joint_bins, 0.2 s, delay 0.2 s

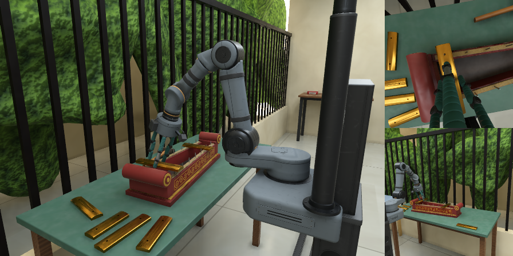R joints -16 12 4 130 -8 29 -36, 566 62 139, 37 1 -93, 51 -84 19, 52. Torso joints 629. Base. Camera -95 873 526, 50 -83 -24, -86 -51 -1

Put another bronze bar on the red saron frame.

128 129 133 132 130 117 131 80 128 128 128 128
